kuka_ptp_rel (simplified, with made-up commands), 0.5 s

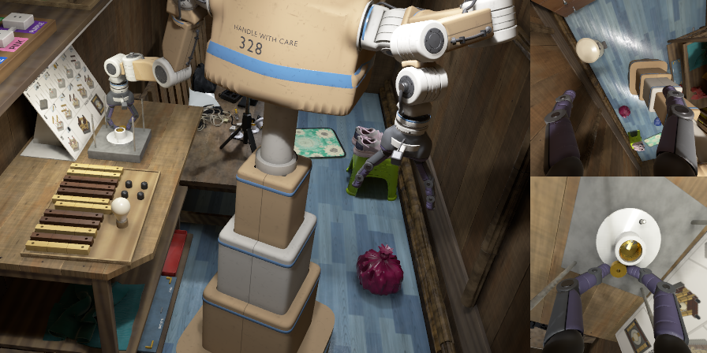R joints -7 13 109 66 -17 -80 -46, -87 -622 66, 0 0 -100, 70 -72 0, 23, tips 0 -20 145, 0 19 146. L joints 129 45 -125 92 -83 26 -140, 400 393 467, 0 0 -100, 0 -100 0, 126, tips 0 75 146, 0 -74 147. Torso joints 735. Base. Camera 1339 476 1113, -77 -29 -57, -40 91 7

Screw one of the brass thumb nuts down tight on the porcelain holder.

R: PTP_REL {A1 2.01, A2 -0.27, A3 -0.24, A4 1.15, A5 10.00, A6 -0.56, A7 11.37}
R: GRIP(2.1)
R: SET_thumb({thumb_x 0.0, thumb_y 23.6, thumb_z -11.1})
R: SET_index({index_x 0.0, index_y -33.0, index_z -18.8})
L: PTP_REL {A1 -0.03, A2 -0.02, A3 -0.02, A4 -0.06, A5 0.01, A6 0.01, A7 -0.04}
